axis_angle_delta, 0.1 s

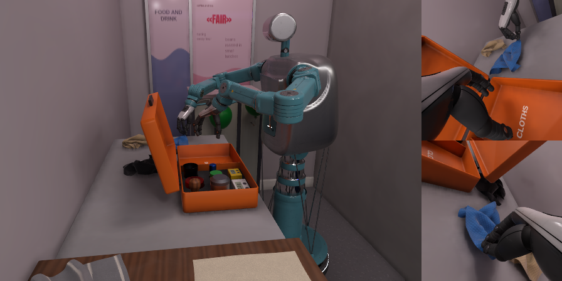R 533 -136 874, 0 0 -100, 75 66 0, 0, tips 14 44 123, 22 48 125, 3 49 124. L 453 167 955, 0 -1 -100, -79 62 -1, 74, tips 15 -2 124, 21 -92 125, 4 -91 125. Base. Camera 620 1407 1340, -13 -94 -31, -99 14 0

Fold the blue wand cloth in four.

right position: 0.3 0.5 2.7; rotation: 0.01 -0.02 -1.00 3.9; thumb: 0.5 2.8 -1.5; index: -0.4 -1.9 -1.1; middle: 0.1 -0.9 -0.5
left thumb: 0.0 0.0 0.0; index: 0.0 -0.1 0.0; middle: 0.0 -0.1 0.0
base: 0.0 0.0 0.0
